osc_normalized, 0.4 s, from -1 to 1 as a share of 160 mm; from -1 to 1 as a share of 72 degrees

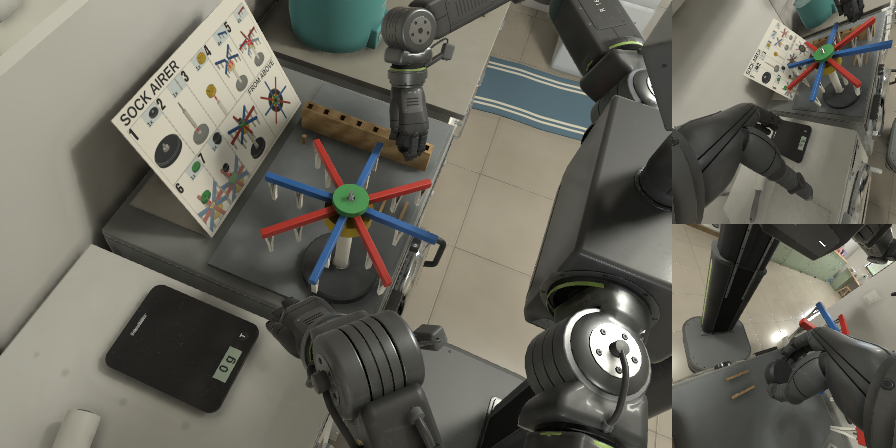R 379 -163 207, 5 -6 -100, -57 82 -8, 29, tips 12 18 104, 20 58 105, 5 59 105, -8 34 48, -18 34 44. L 337 305 344, -6 5 -100, -82 57 8, 81, tips 13 10 103, 18 -89 104, 3 -90 105, -11 -90 102, -24 -88 86. Base. Camera 264 512 939, 18 -52 -83, -91 -42 7

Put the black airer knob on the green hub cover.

[0.021, 0.610, 0.360, 0.002, -0.005, 0.204, 0.65, 0.000, 0.000, 0.000, 0.000, 0.000, 0.000, 0.000, 0.000, 0.000, 0.001, 0.006, -0.007, -0.002, 0.008, -0.004, 0.001, 0.002, -0.001, 0.000, 0.000, 0.000, -1.00, 0.000, 0.000, 0.000, 0.000, 0.000, 0.000, 0.000, 0.000, 0.000, 0.000, 0.000, 0.000, 0.000, 0.000, 0.000, 0.000, 0.000, 0.000]
